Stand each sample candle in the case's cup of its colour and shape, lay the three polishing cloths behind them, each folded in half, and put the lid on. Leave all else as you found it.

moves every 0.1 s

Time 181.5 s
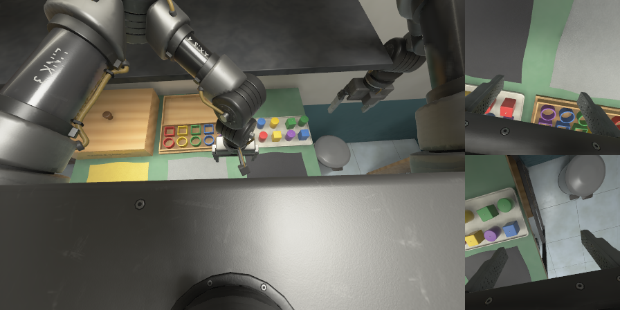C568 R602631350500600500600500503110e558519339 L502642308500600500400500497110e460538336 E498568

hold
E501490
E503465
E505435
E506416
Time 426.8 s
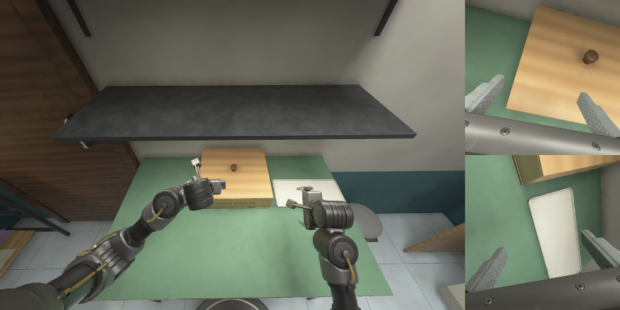C545 R565653338500582557500443582110e568646240 L475642357498573568600500503110e416632285 E500546

L471498472e480510469
L475498476e483507473
R500500499 L481499482e487505480
L485499487e490503485
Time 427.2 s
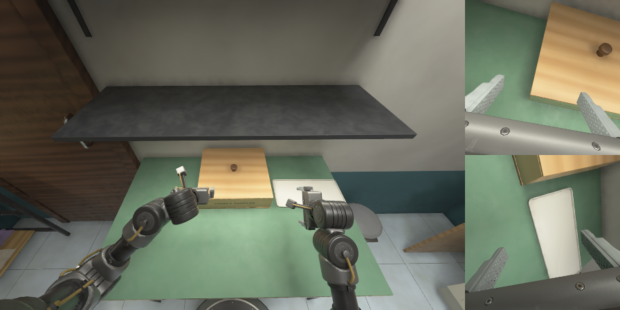C545 R565652338500582557500443582110e568646240 L465641347498573568600500504110e409636274 E500546

L492499492e494502492
hold
hold
hold
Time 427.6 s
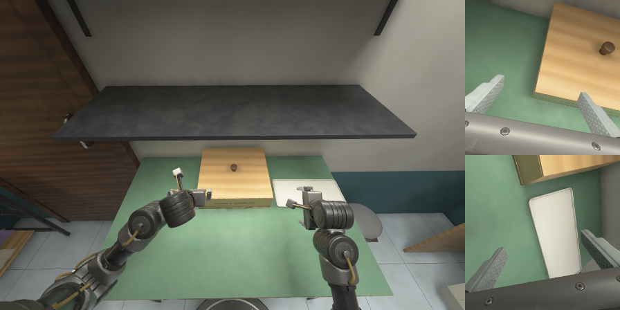C545 R565652338500582557500443582110e568646239 L463640346497573568600500504110e407636272 E500546

hold
hold
hold
hold
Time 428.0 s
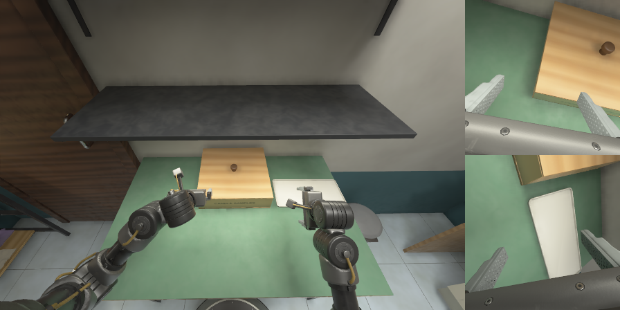C545 R565652338500582557500443582110e568646239 L463640346497573568600500504110e408636272 E500546

hold
hold
hold
hold
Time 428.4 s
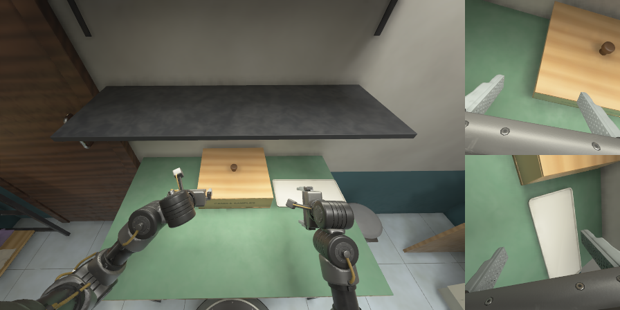C545 R565652338500582557500443582110e568646239 L463640346497573568600500504110e408636272 E500546

done
